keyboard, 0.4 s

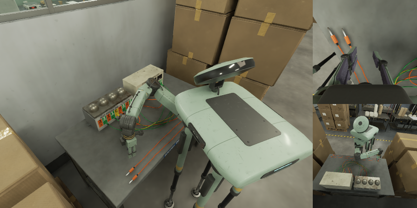R -132 855 538, -4 100 -2, -51 -1 86, 44. Base. Camera 952, 2 67 75, 100 -3 0

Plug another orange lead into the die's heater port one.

> d22 f19 s50 q15
